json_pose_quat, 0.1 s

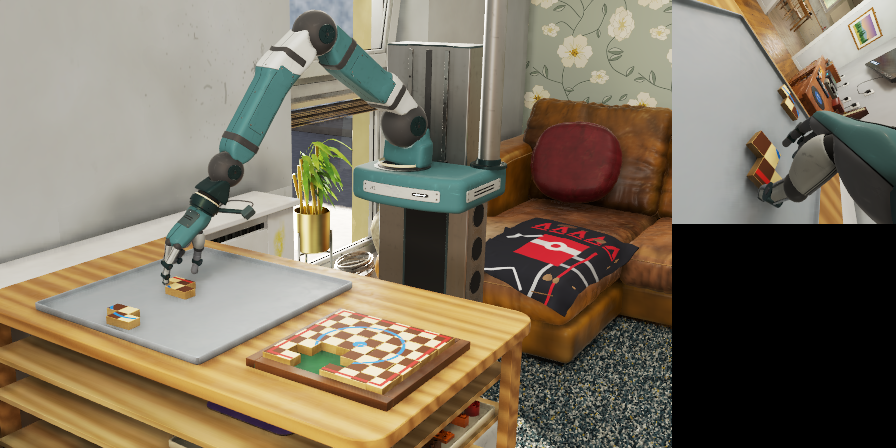R 638 -188 45, -1 -23 -97, 100 -2 0, 44, tips 15 6 125, 15 87 125, 7 44 74. Base. Camera 1786 1024 610, -79 -56 -27, -58 82 0
{"arm": {"position": [0.638, -0.188, 0.045], "rotation": [0.080, 0.708, 0.696, -0.084], "gripper": 0.044, "thumb": [0.015, 0.006, 0.125], "index": [0.015, 0.087, 0.125], "middle": [0.007, 0.044, 0.074]}, "base": [0.000, 0.000, 0.000]}

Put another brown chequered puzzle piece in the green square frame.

{"arm": {"position": [0.638, -0.188, 0.040], "rotation": [0.080, 0.708, 0.697, -0.084], "thumb": [0.015, 0.007, 0.125], "index": [0.015, 0.086, 0.125]}}
